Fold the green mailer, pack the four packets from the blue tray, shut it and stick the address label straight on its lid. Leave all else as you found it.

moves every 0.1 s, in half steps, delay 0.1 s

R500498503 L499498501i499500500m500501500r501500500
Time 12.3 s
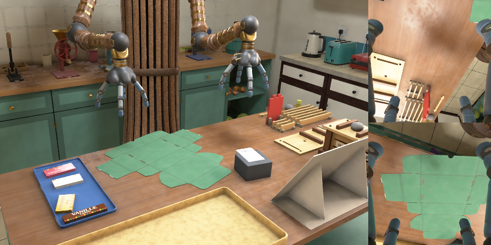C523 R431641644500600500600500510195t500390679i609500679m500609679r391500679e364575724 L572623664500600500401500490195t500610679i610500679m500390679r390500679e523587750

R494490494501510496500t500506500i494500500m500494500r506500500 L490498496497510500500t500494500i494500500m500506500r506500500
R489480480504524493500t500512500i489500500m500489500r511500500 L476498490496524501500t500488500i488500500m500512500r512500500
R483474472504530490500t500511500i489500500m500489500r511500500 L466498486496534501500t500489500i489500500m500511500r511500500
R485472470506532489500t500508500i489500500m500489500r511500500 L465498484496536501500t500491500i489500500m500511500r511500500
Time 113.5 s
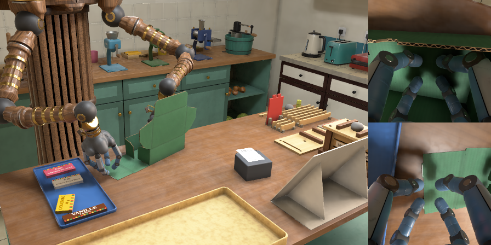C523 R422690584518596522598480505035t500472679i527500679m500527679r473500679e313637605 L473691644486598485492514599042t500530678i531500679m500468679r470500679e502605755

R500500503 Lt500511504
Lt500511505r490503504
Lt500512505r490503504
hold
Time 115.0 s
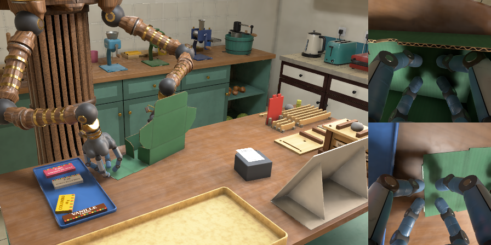C523 R423692584518596520598481504033t500474678i527500679m500527679r473500678e314638606 L473691643486598485492514599043t500530678i531500679m500468679r468501678e502605755

R513508516
R511506514506500494500t500497502
R506504509518500484500t500497502r499502501 Lr488500505
R500504506528500475500r499504501
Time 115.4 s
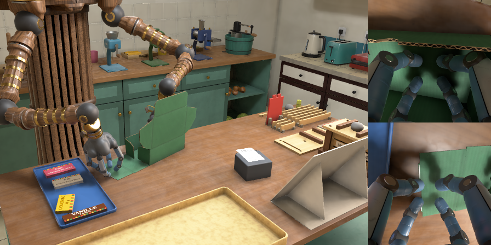C523 R424691585520595522598479504035t500473678i527500679m500527679r472497679e315638606 L473691643486598485492514599043t500531678i531500679m500468679r468501678e502605755

R499502504531500472500
R500500506531500472500r499505501e487518521 Lr488499505
R500496506531500472500t500498501
R500492506531500472500t500498501r500506500 Lt500513505r488498505
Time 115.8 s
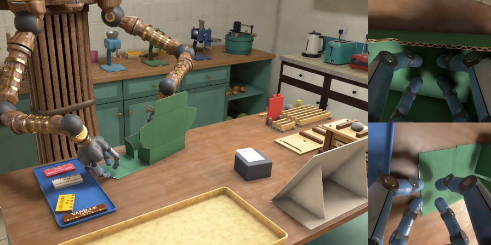C523 R423690584537583542592461497036t500472679i527500679m500527679r471497679e311642610 L473691643486598485492514599043t500531678i531500679m500468679r468502678e502605755

R503488506531500472500r501507500
R506486509528500475500r502508499
R507484513524500479500t500501500 Lr488497505
R511480517517500483500r503509499 Lt500512505
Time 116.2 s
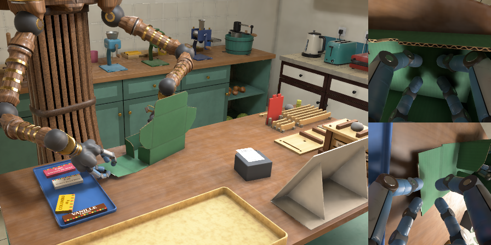C523 R423687583550565557584447488037t500471679i527500679m500527679r470497679e310644613 L473691643486598485492514599043t500531678i531500679m500468679r468502679e502605756

R517476523
R521472527r503508499 Lr488496505
R525474531r504507499
R528480534504498496500
